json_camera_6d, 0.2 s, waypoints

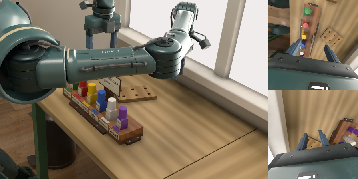R 142 -53 1214, -8 87 49, -48 40 -78, 38. L -108 -130 1211, -8 87 49, 78 -25 57, 80. Base. Camera 699, 7 -87 -49
{"right": {"position": [0.142, -0.053, 1.214], "rotation": [0.872, 0.298, -0.388, -0.483, 0.395, -0.781], "gripper": 0.038}, "left": {"position": [-0.108, -0.130, 1.211], "rotation": [-0.620, -0.434, 0.654, 0.780, -0.252, 0.572], "gripper": 0.080}, "base": [0.000, 0.000, 0.000]}

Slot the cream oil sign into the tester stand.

{"done": true}
